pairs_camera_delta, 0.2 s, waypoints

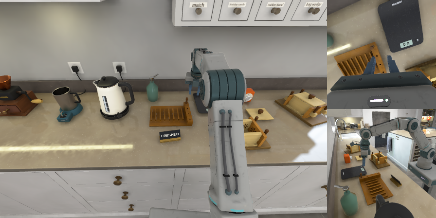R 178 -96 831, 4 66 75, 97 14 -18, 34. Base. Camera 623, 0 -76 -65

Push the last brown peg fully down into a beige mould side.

position x=-24 y=-5 z=+35 rotation rx=+1.6 ry=+0.5 rz=+0.1
